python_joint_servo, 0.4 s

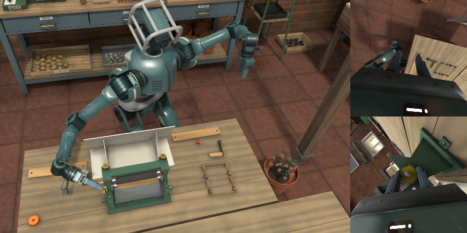R joints 148 134 -123 83 -59 73 40, 338 -585 114, 85 44 -28, -42 26 -87, 42. L joints 129 67 -99 107 -67 111 -76, 375 328 316, 0 0 -100, 87 -49 0, 38. Torso joints 346. Base. Camera 1054 -897 1372, -47 50 -73, 69 72 5
right.servo_j([2.582, 2.343, -2.146, 1.455, -1.025, 1.277, 0.692])
right.gripper.move(0.042)
left.servo_j([2.245, 1.161, -1.721, 1.859, -1.167, 1.943, -1.334])
left.gripper.move(0.038)
torso.move(0.346)
base.move(0.000, 0.000, 0.000)

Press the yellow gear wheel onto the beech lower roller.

right.servo_j([2.588, 2.348, -2.187, 1.514, -1.030, 1.242, 0.718])
right.gripper.move(0.032)
left.servo_j([2.241, 1.164, -1.724, 1.852, -1.172, 1.941, -1.344])
